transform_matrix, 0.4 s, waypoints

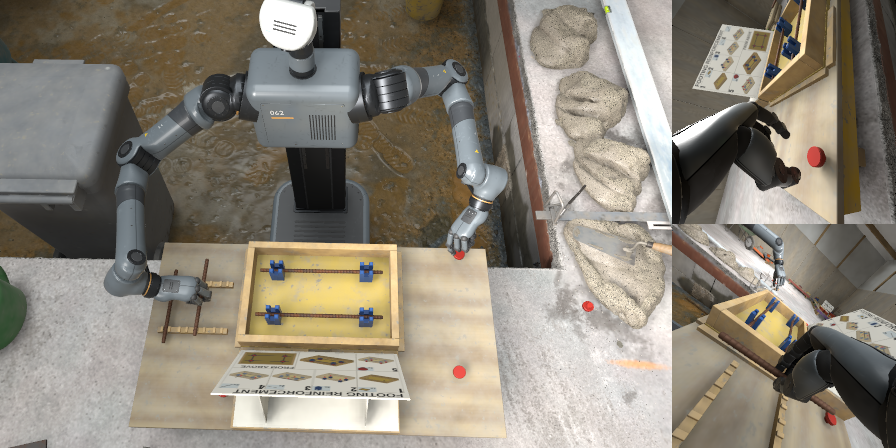R 525 -281 286, 0 26 -97, 1 97 26, 6, tips 17 35 123, 24 57 125, 6 58 124, -13 40 60. L 350 456 251, 35 20 -91, -65 75 -8, 30, tips 17 -15 123, 26 -78 125, 6 -44 75, -13 -40 67. Base. Camera 966 121 1609, -45 -2 -89, -3 100 -1
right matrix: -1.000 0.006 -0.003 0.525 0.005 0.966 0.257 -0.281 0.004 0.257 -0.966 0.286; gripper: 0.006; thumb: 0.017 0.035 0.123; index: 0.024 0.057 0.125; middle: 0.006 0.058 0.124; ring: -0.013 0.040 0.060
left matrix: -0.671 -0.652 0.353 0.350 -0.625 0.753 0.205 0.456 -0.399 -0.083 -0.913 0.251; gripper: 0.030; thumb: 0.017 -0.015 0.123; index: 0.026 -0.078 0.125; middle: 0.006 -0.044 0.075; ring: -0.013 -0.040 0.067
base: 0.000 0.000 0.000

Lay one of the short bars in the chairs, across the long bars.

right matrix: -1.000 0.006 -0.005 0.518 0.005 0.966 0.260 -0.186 0.007 0.260 -0.966 0.302; gripper: 0.000; thumb: 0.018 0.051 0.118; index: 0.023 0.048 0.122; middle: 0.006 0.051 0.121; ring: -0.013 0.041 0.057
left matrix: -0.671 -0.653 0.353 0.350 -0.625 0.753 0.204 0.457 -0.399 -0.084 -0.913 0.251
